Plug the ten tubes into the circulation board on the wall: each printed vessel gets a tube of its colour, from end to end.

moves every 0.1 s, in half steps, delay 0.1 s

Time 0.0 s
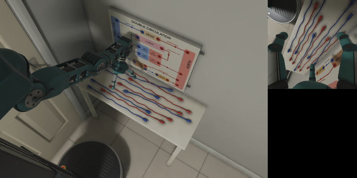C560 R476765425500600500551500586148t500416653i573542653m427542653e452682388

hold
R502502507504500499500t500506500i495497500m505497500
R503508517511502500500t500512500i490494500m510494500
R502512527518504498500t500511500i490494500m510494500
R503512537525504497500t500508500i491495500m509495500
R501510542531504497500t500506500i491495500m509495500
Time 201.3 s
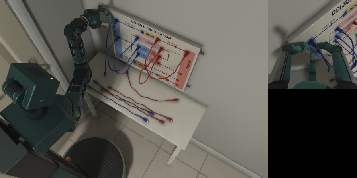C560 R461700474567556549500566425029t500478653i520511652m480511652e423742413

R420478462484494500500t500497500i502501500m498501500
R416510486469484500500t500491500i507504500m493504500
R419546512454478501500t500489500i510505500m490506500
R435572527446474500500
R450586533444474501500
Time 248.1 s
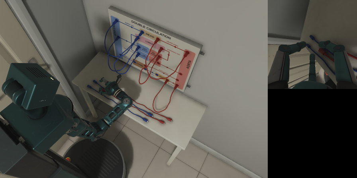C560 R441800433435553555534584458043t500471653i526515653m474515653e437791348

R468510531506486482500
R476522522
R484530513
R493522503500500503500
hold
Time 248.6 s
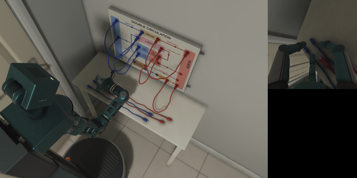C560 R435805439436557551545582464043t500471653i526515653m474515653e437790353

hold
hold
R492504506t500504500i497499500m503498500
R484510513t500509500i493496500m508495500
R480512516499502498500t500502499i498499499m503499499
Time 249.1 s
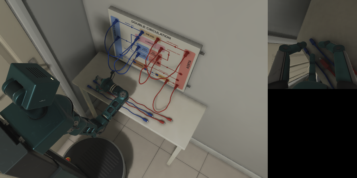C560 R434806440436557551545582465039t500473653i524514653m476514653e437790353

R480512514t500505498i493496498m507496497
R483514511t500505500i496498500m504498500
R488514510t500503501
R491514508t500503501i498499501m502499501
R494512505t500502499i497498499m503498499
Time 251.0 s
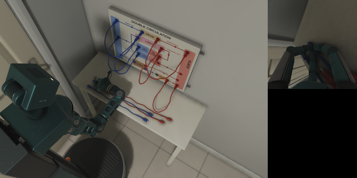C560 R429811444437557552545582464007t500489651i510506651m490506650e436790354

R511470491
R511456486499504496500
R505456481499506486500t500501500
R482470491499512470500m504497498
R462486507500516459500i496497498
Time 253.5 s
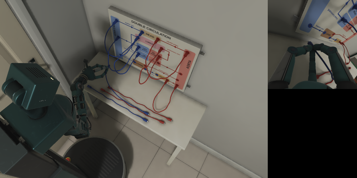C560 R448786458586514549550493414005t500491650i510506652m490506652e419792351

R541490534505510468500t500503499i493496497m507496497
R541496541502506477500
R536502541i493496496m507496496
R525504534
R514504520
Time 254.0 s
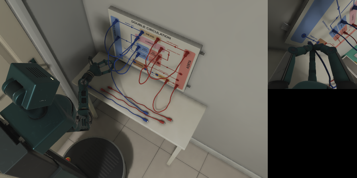C560 R459784467590490541540485409005t500491651i510506652m490506652e420790361

hold
hold
Rt500503498
hold
hold
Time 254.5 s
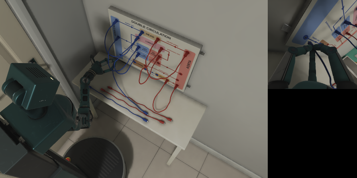C560 R460784469590490542540485410005t500491651i510506652m490506652e420789363

R503500507500502500500
R508498516500504500500
R512498521500506500500
R512500521
R510502515
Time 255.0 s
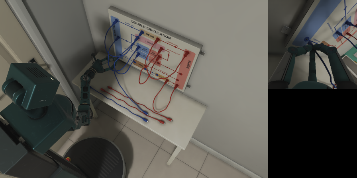C560 R462784472592490539537485408005t500491651i510506652m490506652e420787367

R509502511
R509500508
R508500509
R506500511
R506500511t500502499i494496497m506496497
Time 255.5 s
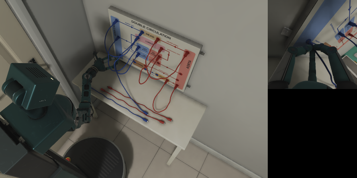C560 R464784476592490539537485408004t500491650i510506652m490506652e421786371

R509502511
R510502512
R511502514
R511502517
R511502517
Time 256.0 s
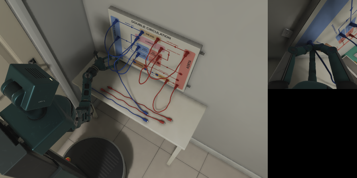C560 R465784477592490539537485408004t500491650i510506652m490506652e421785373

R513502516
R515504519
R518504522
Rt500502500
hold
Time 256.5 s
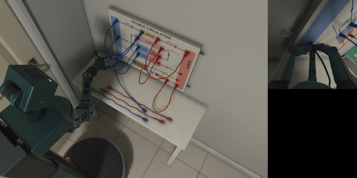C560 R465784477592490538536485408004t500492650i510506651m490506651e421784374

R511502514
R505502506
R502502499
R499500493
hold
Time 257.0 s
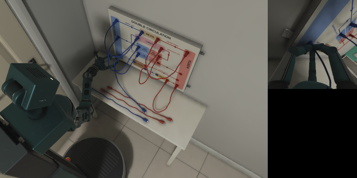C560 R465784477592490539537486408004t500491651i510506652m490505652e421785372

hold
R502500496
Rt500503498i493496496m507496496
Ri492496496
hold
hold
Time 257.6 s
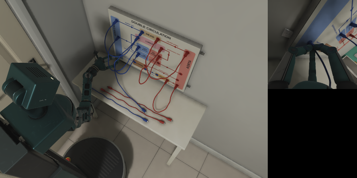C560 R465784477592490539538485408004t500491651i510506652m491505652e421785372

R500500497t500499500i497498498m503498498
Rt500492501i504502500m496502500
R502500499t500487502i509505501m491505501
Ri509505501m490506501
R497500500m493504501
R490502500t500498500
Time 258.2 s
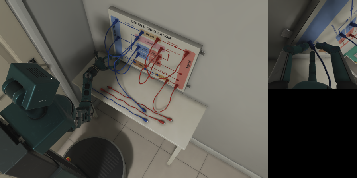C560 R465784477592490539537485408025t500479653i518510653m482510652e421785372

R478504502502500499500
R467504501
R451506491
R435508478
R423508465495502497500
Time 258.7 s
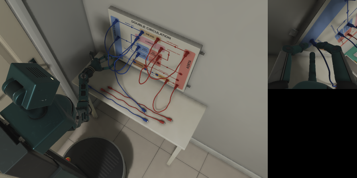C560 R454786475592490539537486408028t500478653i520511653m480511653e417786371

R419506455487504490500t500498500i502501500m498501500
R435502455477506478500t500493500i506503500m494503500
R458500457465506469500
R473496460459508466500
R480496462457508466500
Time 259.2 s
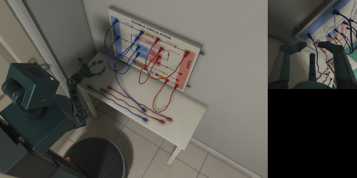C560 R440786464591482538529461413040t500472653i524514653m476514653e413788365

R483492463455506464500
R488492463453504464500
R494492464451504465500
R497492464452504467500
R499492464452504467500
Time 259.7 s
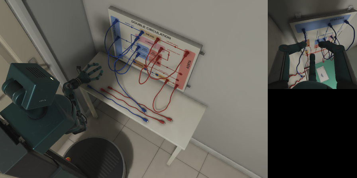C560 R436784454584471545506422437042t500471653i525515653m475515653e413790357

R502492465451504468500
R505492465448502468500
R506492467449500469500
R509492467449500469500
R511492466448500470500
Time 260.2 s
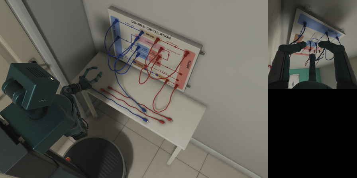C560 R437782444575472560477404484042t500471653i525515653m475515653e416793348

R513492466449500472500
R515494467449500472500
R520494468447500473500
R522496470447500473500
R523498468449500475500
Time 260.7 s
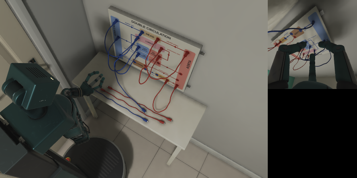C560 R441781436569484570455414525042t500471653i525515653m475515653e418793343

R526500469449500475500
R529502469447500476500
R532504469448500478500
R534504469448500478500
R536504471447500479500
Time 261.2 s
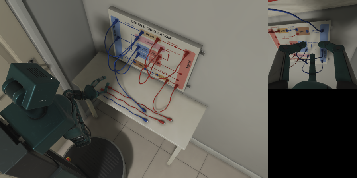C560 R449782428567505574439446559042t500471653i525515653m475515653e420794339

R539506468447500479500
R539506466446502482500
R542506463445504483500
R544508462445506486500
R544510462443508487500
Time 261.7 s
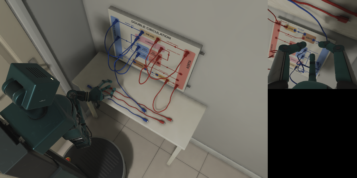C560 R460784418571528565434492575042t500471653i525515653m475515653e422794336

R545510463443510490500
R548510467442514493500
R550512470442516495500
R549514475442518498500
R549516478443518500500
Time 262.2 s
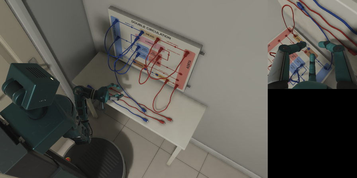C560 R473787408579551535444537574042t500471653i525515653m475515653e421794341

R552518481443518503500
R551520484444518504500
R554522487443518505500
R555524489444516507500
R555524491445516509500
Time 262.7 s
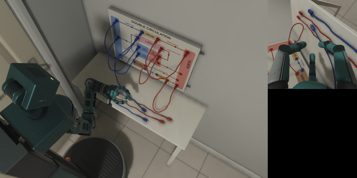C560 R487793403579561490453570553042t500471653i525515653m475515653e424791354

R552528494449514510500
R551532492458512511500
R545536489469508510500
R531538488484504505500
R518534490497500500500
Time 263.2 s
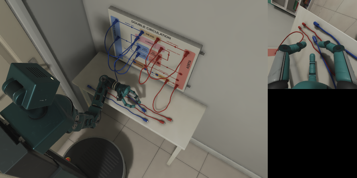C560 R500802399570557458450582528042t500471653i525515653m475515653e432788365

R508520494
hold
R500502500
hold
Rt500503500i497498500m503498500
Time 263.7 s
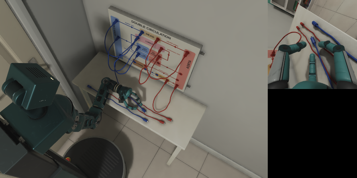C560 R502805398571557459451582529042t500471653i525515653m475515653e432788364

Rt500505500i495497500m505497500
R502500499t500505500i495497500m505497500
R504502499t500505500i495497500m505497500
R504502499t500505500i495497500m505497500
R507504497t500502499i496498498m503498498
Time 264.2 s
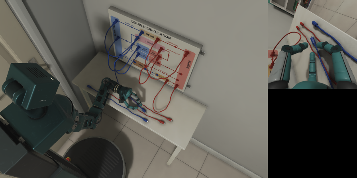C560 R502806398571557459451582529026t500478653i519511653m481511653e432788364

R512506493501500502500t500506498i492495497m508496497
R516510492t500501499i498499499m502499499
R518512490t500504499i496497499m504497499
R517514489t500504499i495497498m505497498
R514514491
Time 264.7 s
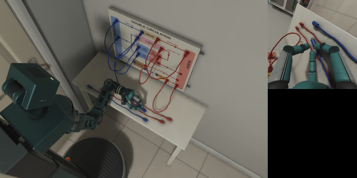C560 R506808396571558459450582529012t500484651i512507650m488507650e433788363

R511514494t500497502i505503502m496502502
R507514497
R504512499
R503510497t500502500i500500501m500500501
R503514497t500505500i498499501m501499501
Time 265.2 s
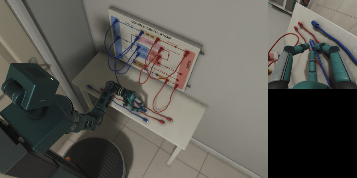C560 R508811395571558459450582529015t500482653i513508651m487507651e433788362

R503516497t500505500m502499501
Rt500505500i497498501m503499501
R503514497t500505500i497498501m503498501
Rt500505500i499500501m501499501
Rt500505500i501501500m499501500
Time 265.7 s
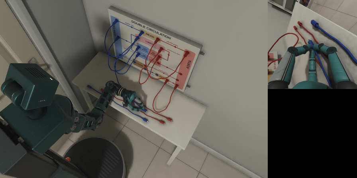C560 R508811395571558460451582530006t500490653i510506653m489506653e433788363

Rt500502499i497498498m504498498
Rt500505497i492495496m509495496
Rt500506496m509495496
Ri491495496m509495496
Rt500506497m509495495
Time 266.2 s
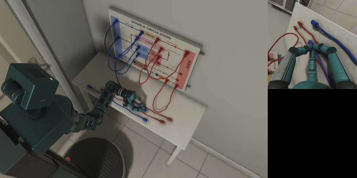C560 R508811395571558460451582530004t500491652i510506652m490505653e434788363

hold
hold
R496492501
R487472506
R473454514502492499500
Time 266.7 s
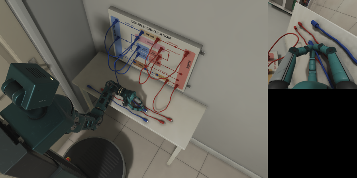C560 R507810395571558459450581529002t500493651i509505652m491505652e433788363

R461448519507482499500
R465462518516470500500i491495495
R477476516524460501500
R487486516527458504500
R491488520529458507500
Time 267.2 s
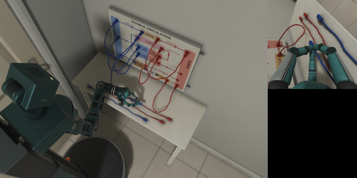C560 R500800401577562486442577527002t500494651i509505652m491505652e428791354

R493490526530458512500
R493492529530458514500
R492494532531458516500
R492496538533460515500
R490496542533460515500
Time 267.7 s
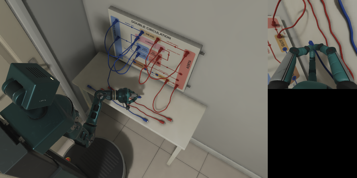C560 R497798410565569533424562521002t500494651i509505652m491505652e424794339

R488496543533462515500
R487496544535462515500
R484496547537464517500
R481492549538466515500
R476488550540468514500
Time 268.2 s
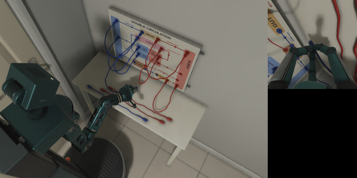C560 R492796425535556575411544508002t500494651i509505652m491505652e421794332

R475482551543468514500
R473470553543470514500
R474456557544474513500
R478450559543478512500
R492456560533482509500
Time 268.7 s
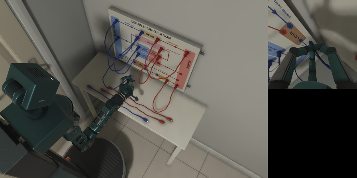C560 R485788438509528596405532500002t500494651i509505652m491505652e422794334

R507470559522488505500
R516488549
R519504536
R512506518
hold
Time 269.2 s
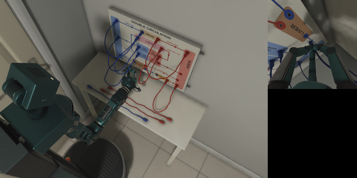C560 R488783451502515599404529497002t500494651i509505652m491505652e430793344

R502500499
hold
hold
hold
R503504503500508500500
R506504508502516499500
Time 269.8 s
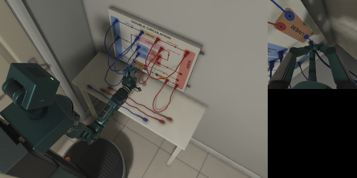C560 R488783451502515599404529498002t500494651i509505652m491505652e430793344

R506502511504518499500
R507502512504516499500
R507500512503514497500
R506498511502508499500
R505496509
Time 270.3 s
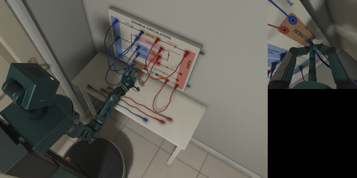C560 R491783454517512598406531512002t500494651i509505652m491505652e429793345

R502496509
R499498508
R502500509
R505502509
R508500509
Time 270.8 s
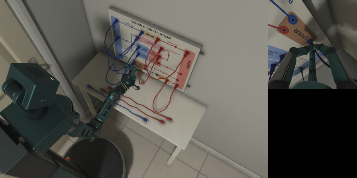C560 R491783457517512598406530512002t500494651i509505652m491505652e430793347

R509500511
R511500514
R511502517
R511502517
R514500520
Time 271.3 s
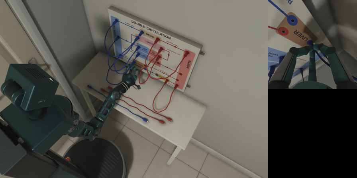C560 R492783458516512598405530512002t500495650i510506652m490506652e431792349

R516500523
R517502525
R515504524
R516504526
hold
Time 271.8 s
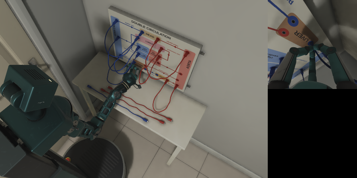C560 R493783459516512598405530512002t500496650i510506652m490506652e432792350

R515504524
R508502516
R502502509
R497500500
R493500495
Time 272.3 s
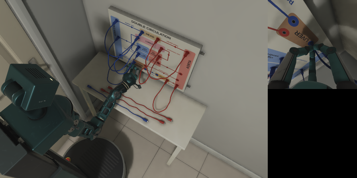C560 R493783459516512598405530512002t500495650i510506652m490506652e432792350

hold
hold
R497500497
hold
hold
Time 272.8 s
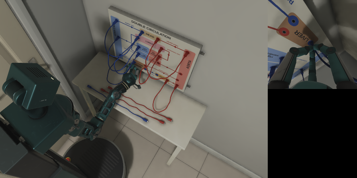C560 R493783458517512598406530513001t500495650i510505652m490506652e431792349

Rt500502499i492495495
R499500498t500496500i497498497m503498497
Rt500488501i505503499m495503499
Rt500484502i509505500m491505500
R499500496i510506501m490506501
R502498493t500494501i506504501m494504501
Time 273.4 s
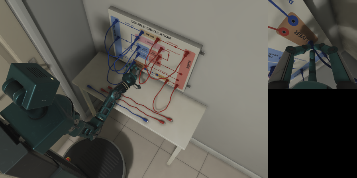C560 R492783458517512598406530512019t500482652i515509652m485509652e431792349

R508496488
R512492483
R512490470
R507490455
R503486443
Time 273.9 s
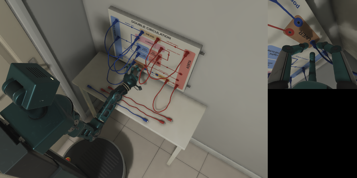C560 R494781453517512598406530512028t500478652i520511653m481511653e430793345

R501486438t500497500i502501500m498501500
R503496428496504501500t500492500i506503500m494503500
R507510420488508502500t500493500
R514528419477516503500
R520546427463524505500
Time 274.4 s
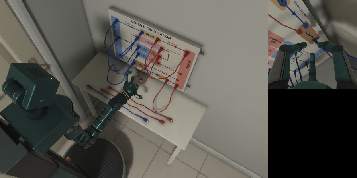C560 R495780436519516597406530514039t500472652i524514653m476514653e424794336

R519548438456530503500
R517542445452532501500
R511536447452534498500
R506528447455534495500
R501520448455536493500
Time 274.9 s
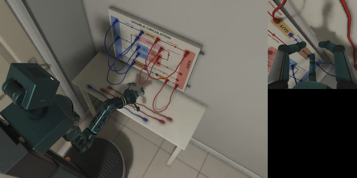C560 R501794417545554571412538527042t500470652i525515653m475515653e421794332

R498514450454536491500
R497510451456536490500
R497506451456538490500
R496502454457540491500
R495500455458540490500
